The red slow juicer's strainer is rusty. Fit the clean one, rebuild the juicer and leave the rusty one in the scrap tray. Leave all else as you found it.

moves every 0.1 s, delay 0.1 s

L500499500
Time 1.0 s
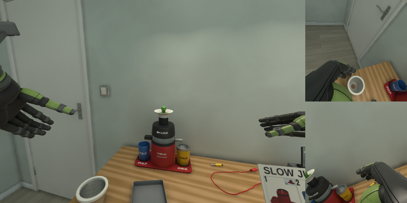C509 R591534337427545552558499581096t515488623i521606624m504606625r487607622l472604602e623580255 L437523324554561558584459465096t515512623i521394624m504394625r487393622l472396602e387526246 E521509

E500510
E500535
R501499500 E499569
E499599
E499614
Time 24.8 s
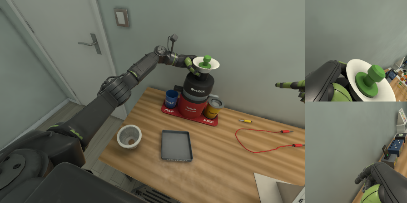C547 R612558323503557582600500496032t515515624i515579625m506544575r490540566l479539559e634545229 L561578374567534434430500429052t515487624i524420625m506420625r491460561l479461555e468572328 E521547

hold
Lr500499497l500500498
L497499499
hold
Lr499499498l500499499
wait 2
L497499499500497500500r500498499l500499499
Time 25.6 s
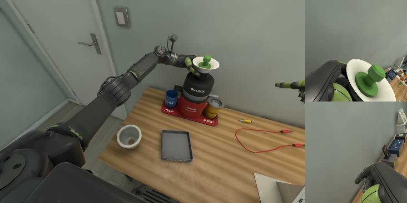C547 R612558323503557582600500496032t515515624i515579625m506544575r490540566l479539559e634545229 L561579374567534434430500429052t516487624i524420626m506419625r490459556l479459552e468573328 E521547

L497500498500493500500
L497501497500489500500
L498502497499486500500
L498503496499483500500
L498503496500481500500
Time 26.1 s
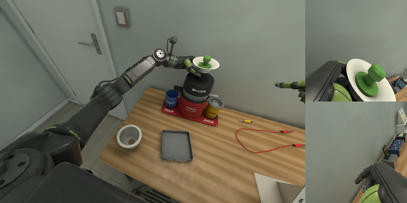C547 R612558323503557582600500496032t515515624i515579625m506544575r490540566l479539559e634545229 L561579375577534446443499418052t515486624i524420626m507419625r490457556l478459551e459578327 E521547

L499503496500482500500
L499503496500483500500
L500502497499484500500
L500502496499485500500
L500502496500484500500
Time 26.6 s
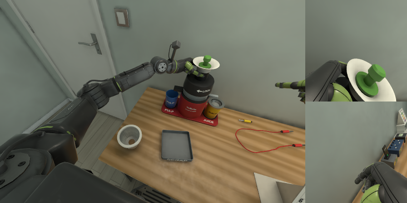C547 R612558323503557582600500496032t515515624i515579625m506544575r490540566l479539559e634545229 L561578375590534473471500404052t516487624i525420626m507419625r490457556l478459551e446578328 E521547

L500502496500483500500
L500502497500482500500
L500502497500481500500
L500502497499481500500
L500502498499481499500
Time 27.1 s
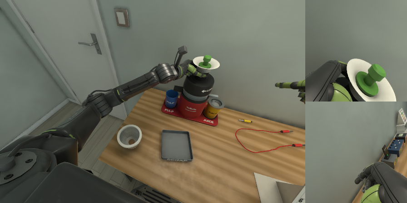C547 R612558323503557582600500496032t515515624i515579625m506544575r490540566l479539559e634545229 L561579375594535502502500400052t516487624i524420626m507419625r490457556l478459551e448587324 E521547

L500502498500481499500
L500501499500481500500
L501501499499481501500
L501502499499481500500
L500502499499481500500
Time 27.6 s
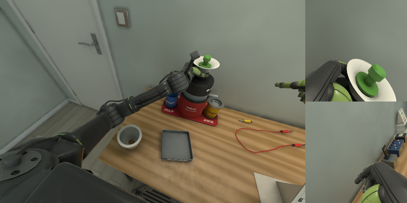C547 R612558323503557582600500496032t515515624i515579625m506544575r490540566l479539559e634545230 L561579375588535533535500406052t516487624i524420626m507420625r490457556l478459551e460596319 E521547

L501502499499481500500
L501502499500481500500
L501503499500481500500
L501503500499481500500
L501502500499481500500
